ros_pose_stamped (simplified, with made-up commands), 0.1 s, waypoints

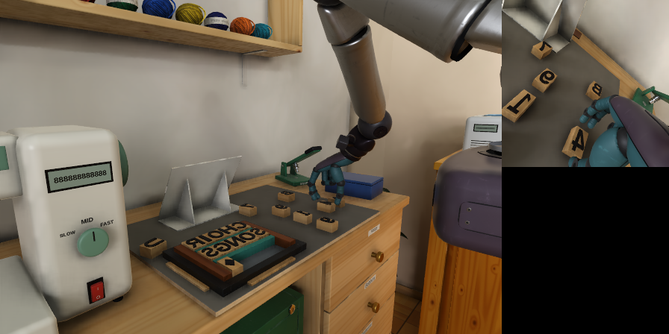R 481 -201 807, 0 0 -100, 100 -1 0, 52, tips 15 13 124, 24 80 125, 6 80 125, -10 40 66, -21 39 60. Base. Camera 63 521 1062, 69 -70 -20, -72 -70 -1
pose: {position: {x: 0.4815, y: -0.2009, z: 0.8066}, orientation: {x: 0.710, y: 0.705, z: 0.000, w: 0.002}}
gripper: {position: 0.0516}
thumb: {thumb_x: 0.0148, thumb_y: 0.0132, thumb_z: 0.1244}
index: {index_x: 0.0240, index_y: 0.0797, index_z: 0.1254}
middle: {middle_x: 0.0059, middle_y: 0.0799, middle_z: 0.1251}
ring: {ring_x: -0.0097, ring_y: 0.0400, ring_z: 0.0659}
little: {little_x: -0.0214, little_y: 0.0390, little_z: 0.0597}
base: {forward: 0.0000, left: 0.0000, turn_left: 0.000}

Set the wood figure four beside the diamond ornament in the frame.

pose: {position: {x: 0.4815, y: -0.2010, z: 0.7966}, orientation: {x: 0.707, y: 0.707, z: -0.002, w: 0.004}}
gripper: {position: 0.0511}
thumb: {thumb_x: 0.0152, thumb_y: 0.0136, thumb_z: 0.1244}
index: {index_x: 0.0240, index_y: 0.0796, index_z: 0.1254}
ring: {ring_x: -0.0098, ring_y: 0.0410, ring_z: 0.0652}
little: {little_x: -0.0212, little_y: 0.0391, little_z: 0.0590}
base: {forward: 0.0000, left: -0.0003, turn_left: 0.000}
